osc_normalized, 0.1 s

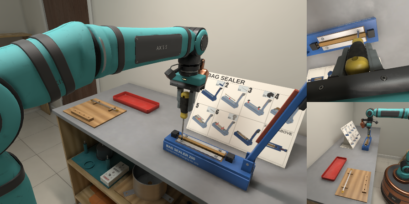R 571 -174 220, -1 -1 -100, 30 95 -1, 31. Base. Camera -42 -281 518, 85 32 -42, 36 -93 2

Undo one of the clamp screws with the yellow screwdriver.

[0.000, 0.006, 0.001, 0.000, -0.001, 0.321, 0.99, 0.000, 0.000, 0.000]
